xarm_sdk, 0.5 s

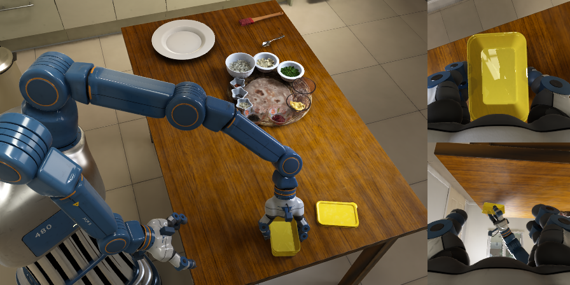R 453 199 864, 34 63 -69, -88 47 0, 95, tips 0 -60 116, 15 58 118, -15 58 118. L 605 443 787, 41 -38 -83, -69 -73 0, 70, tips 0 46 116, 15 -47 117, -15 -46 117. Camera 814 -61 1851, -43 44 -79, 71 70 1
right.set_servo_cartesian([452.7, 198.5, 863.8, -179.9, 46.0, -117.9])
right.set_gripper_position(707)
right.move_thumb(0.0, -59.6, 115.9)
right.move_index(15.3, 58.3, 117.6)
right.move_middle(-15.3, 58.3, 117.6)
left.set_servo_cartesian([605.3, 443.0, 787.2, -179.8, -33.9, -43.4])
left.set_gripper_position(517)
left.move_thumb(0.0, 45.6, 115.6)
left.move_index(15.2, -47.4, 117.4)
left.move_middle(-15.2, -46.0, 117.4)

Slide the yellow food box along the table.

right.move_thumb(0.0, -59.7, 115.8)
right.move_index(15.3, 58.4, 117.7)
right.move_middle(-15.3, 58.4, 117.7)
left.set_servo_cartesian([599.2, 437.2, 787.7, -179.8, -33.8, -47.0])
left.set_gripper_position(411)
left.move_thumb(0.0, 40.8, 115.6)
left.move_index(15.2, -41.3, 117.4)
left.move_middle(-15.2, -41.9, 117.3)
